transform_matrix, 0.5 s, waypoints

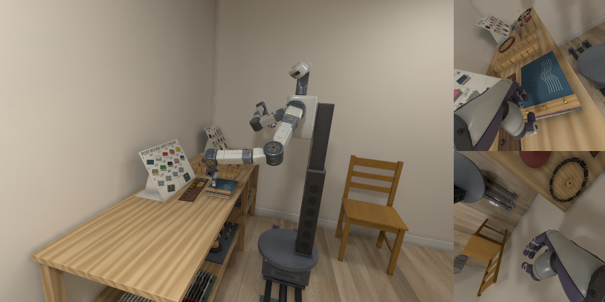R 250 -566 335, -94 -3 -35, 34 -24 -91, 13, tips 15 33 124, 24 61 125, 7 61 125, -10 40 66, -21 39 59. L 463 437 72, -2 0 -100, -29 96 1, 14, tips 17 -27 106, 17 -68 107, 6 -44 72, -10 -40 64, -21 -39 58. Base. Camera 41 1583 590, 29 -92 -25, -95 -31 5
right matrix: 0.054 0.343 -0.938 0.250 0.969 -0.245 -0.033 -0.566 -0.241 -0.907 -0.345 0.335; gripper: 0.013; thumb: 0.015 0.033 0.124; index: 0.024 0.061 0.125; middle: 0.007 0.061 0.125; ring: -0.010 0.040 0.066; little: -0.021 0.039 0.059
left matrix: -0.956 -0.291 -0.021 0.463 -0.292 0.957 0.001 0.437 0.020 0.007 -1.000 0.072; gripper: 0.014; thumb: 0.017 -0.027 0.106; index: 0.017 -0.068 0.107; middle: 0.006 -0.044 0.072; ring: -0.010 -0.040 0.064; little: -0.021 -0.039 0.058
base: 0.000 0.000 0.000

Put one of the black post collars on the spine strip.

right matrix: 0.054 0.342 -0.938 0.251 0.969 -0.245 -0.033 -0.566 -0.241 -0.907 -0.345 0.335; thumb: 0.015 0.032 0.124; little: -0.021 0.040 0.059
left matrix: -0.363 -0.932 -0.003 0.530 -0.932 0.363 0.005 0.446 -0.003 0.005 -1.000 0.074; gripper: 0.012; thumb: 0.017 -0.029 0.106; index: 0.017 -0.064 0.106; middle: 0.006 -0.043 0.072
